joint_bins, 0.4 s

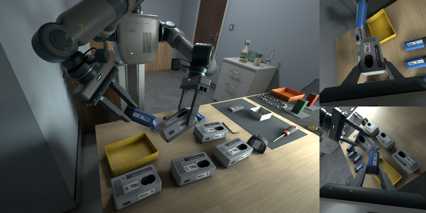R joints 114 -10 128 82 80 93 -96, 684 -279 987, 6 59 -81, 59 -67 -45, 44. L joints 67 8 -54 81 -123 85 -47, 741 -85 930, 30 -40 -87, -90 17 -39, 75. Torso joints 662. Camera 1075 -406 1258, -73 45 -52, 49 87 6

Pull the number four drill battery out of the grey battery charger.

115 136 132 130 143 120 65 68 117 129 148 91 172 127 101 128 128
